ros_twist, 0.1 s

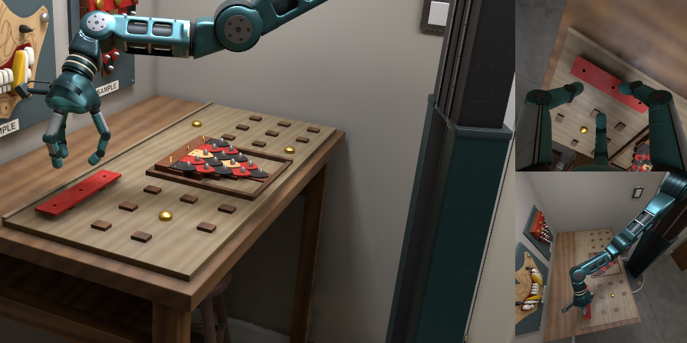R 662 136 112, 4 11 -99, -38 -92 -12, 61, tips 0 -39 152, 34 19 153, -34 19 153. Base. Camera 329 1295 601, -2 -92 -39, -100 -1 7

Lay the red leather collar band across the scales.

twist: {linear: {x: 0.001, y: 0.000, z: -0.091}, angular: {x: 0.00, y: 0.00, z: 0.00}}
gripper: {position: 0.062}
thumb: {thumb_x: 0.000, thumb_y: 0.000, thumb_z: 0.000}
index: {index_x: 0.000, index_y: 0.000, index_z: 0.000}
middle: {middle_x: 0.000, middle_y: 0.000, middle_z: 0.000}
cmd_vel: {linear: {x: 0.000, y: 0.000}, angular: {z: 0.00}}
